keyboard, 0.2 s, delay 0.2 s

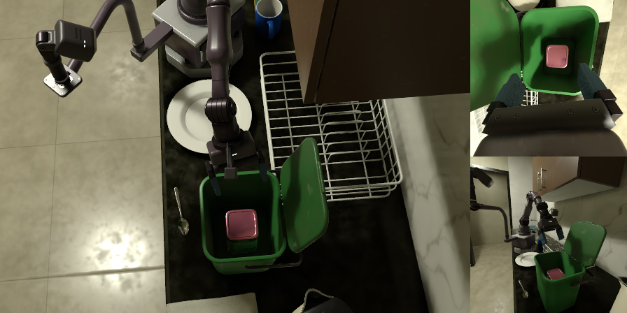R 4 1153 493, 21 86 -47, -96 8 -28, 94. Camera 1438, 0 90 43, 100 1 0

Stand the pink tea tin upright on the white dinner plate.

> d2 f19 s12 e3 j1
